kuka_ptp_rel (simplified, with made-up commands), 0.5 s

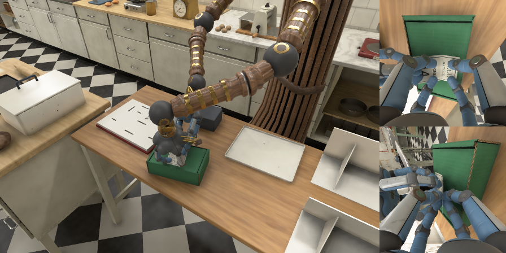R joints -12 56 -89 58 20 -22 -89, 697 452 109, 44 72 -54, -80 4 -60, 5, tips 0 -12 178, 11 0 178, -1 12 177, -12 -1 177. L joints 52 69 -92 52 88 -84 -76, 731 508 98, -14 -23 -96, -25 95 -19, 41, tips 0 29 177, 32 0 178, 0 -32 179, -31 -1 178. Torso joints 522. Base. Camera 821 1230 863, -16 -75 -65, -97 23 -3

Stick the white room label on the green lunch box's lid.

R: PTP_REL {A1 0.18, A2 0.21, A3 -0.11, A4 0.39, A5 0.23, A6 -0.27, A7 -0.03}
R: GRIP(10.0)
R: SET_thumb({thumb_x 0.0, thumb_y -6.3, thumb_z 2.0})
R: SET_index({index_x 8.6, index_y 0.5, index_z 3.8})
R: SET_middle({middle_x -0.8, middle_y 7.8, middle_z 3.2})
R: SET_ring({ring_x -7.4, ring_y -1.1, ring_z 3.0})
L: PTP_REL {A1 -0.03, A2 0.00, A3 0.01, A4 -0.05, A5 0.01, A6 -0.01, A7 -0.02}
L: GRIP(48.5)
L: SET_thumb({thumb_x 0.0, thumb_y 3.2, thumb_z 1.6})
L: SET_ring({ring_x -1.3, ring_y 0.6, ring_z 0.6})
